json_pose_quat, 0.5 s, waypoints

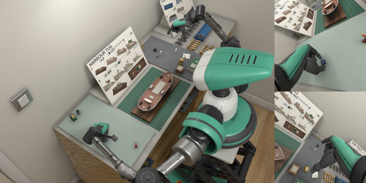R 468 -346 256, 1 1 -100, 100 -1 1, 72, tips 15 -12 123, 15 106 124, 6 44 74, -9 40 66, -21 39 60. L 500 355 34, -1 1 -100, -38 92 1, 13, tips 15 -26 124, 15 -65 126, 6 -43 75, -10 -40 66, -21 -39 60. Base. Camera 26 771 1155, 35 -53 -77, -84 -55 0
{"right": {"position": [0.468, -0.346, 0.256], "rotation": [0.000, -0.709, -0.705, -0.009], "gripper": 0.072, "thumb": [0.015, -0.012, 0.123], "index": [0.015, 0.106, 0.124], "middle": [0.006, 0.044, 0.074], "ring": [-0.009, 0.040, 0.066], "little": [-0.021, 0.039, 0.060]}, "left": {"position": [0.500, 0.355, 0.034], "rotation": [0.006, 0.196, -0.981, -0.006], "gripper": 0.013, "thumb": [0.015, -0.026, 0.124], "index": [0.015, -0.065, 0.126], "middle": [0.006, -0.043, 0.075], "ring": [-0.010, -0.040, 0.066], "little": [-0.021, -0.039, 0.060]}, "base": [0.000, 0.000, 0.000]}

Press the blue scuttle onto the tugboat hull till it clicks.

{"right": {"middle": [0.006, 0.044, 0.075], "ring": [-0.010, 0.040, 0.067]}, "left": {"position": [0.500, 0.355, 0.023], "gripper": 0.000, "thumb": [0.015, -0.034, 0.123], "index": [0.016, -0.055, 0.124], "middle": [0.006, -0.043, 0.074], "ring": [-0.011, -0.040, 0.066], "little": [-0.021, -0.039, 0.059]}}
